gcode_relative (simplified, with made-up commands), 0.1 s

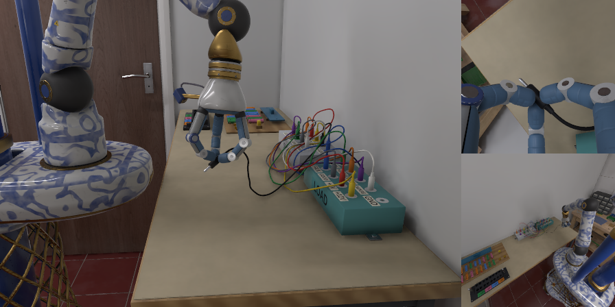R 386 -224 992, -11 -19 -98, 85 49 -19, 9, tips 0 -12 130, 12 4 132, -12 4 132. Base. Camera 361 -862 1215, 8 95 -31, 100 -8 0

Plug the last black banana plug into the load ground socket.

G91 G1 X24.3 Y-1.1 Z8.6 A1.2 B-3.2 C-1.6 S0.0
